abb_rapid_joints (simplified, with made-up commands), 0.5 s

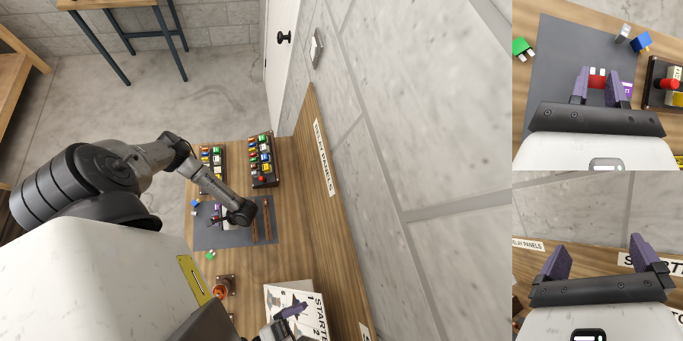R joints -59 -1 -19 135 12 39 138, 196 -157 393, 92 -11 38, -19 -97 17, 94. L joints 14 37 -79 99 51 -103 43, 121 230 57, -62 36 -70, 45 89 7, 28. Torso joints 586. Base. Head 56 69. Camera 191 46 906, 20 30 -93, 83 -56 0
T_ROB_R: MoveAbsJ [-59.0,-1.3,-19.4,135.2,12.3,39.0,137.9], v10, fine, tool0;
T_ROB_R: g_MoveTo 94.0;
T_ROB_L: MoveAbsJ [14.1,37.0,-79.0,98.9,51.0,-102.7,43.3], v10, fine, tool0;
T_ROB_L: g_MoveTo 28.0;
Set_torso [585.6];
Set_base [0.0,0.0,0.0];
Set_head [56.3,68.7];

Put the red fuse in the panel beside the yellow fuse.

T_ROB_L: MoveAbsJ [9.4,51.4,-73.6,116.3,31.8,-103.6,76.8], v300, fine, tool0;
T_ROB_L: g_MoveTo 21.8;
Set_base [0.0,-0.1,0.0];
Set_head [56.2,68.7];
